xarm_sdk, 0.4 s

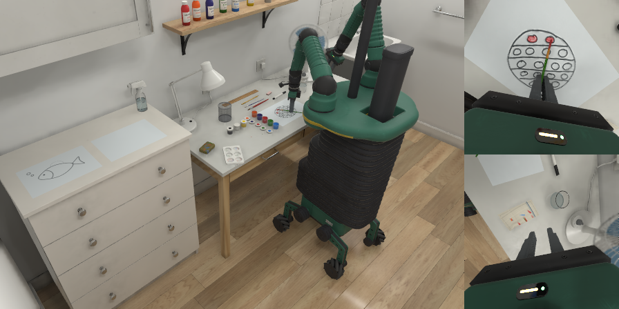R 455 -322 194, 37 -2 -93, 93 -3 37, 29. L 453 -23 13, 0 0 -100, 58 -82 0, 5. Base. Camera -928 1501 1230, 63 -48 -61, -61 -79 -1
right.set_servo_cartesian([454.7, -322.4, 193.6, 158.0, 0.1, 87.9])
right.set_gripper_position(224)
left.set_servo_cartesian([452.6, -23.2, 13.0, -180.0, -0.2, 35.1])
left.set_gripper_position(39)
base.move(0.0, 0.0, 0.0)

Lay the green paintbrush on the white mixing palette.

right.set_servo_cartesian([454.9, -322.4, 193.4, 158.1, 0.1, 87.9])
left.set_servo_cartesian([452.5, -22.8, 19.1, -179.9, -0.2, 35.2])
left.set_gripper_position(9)
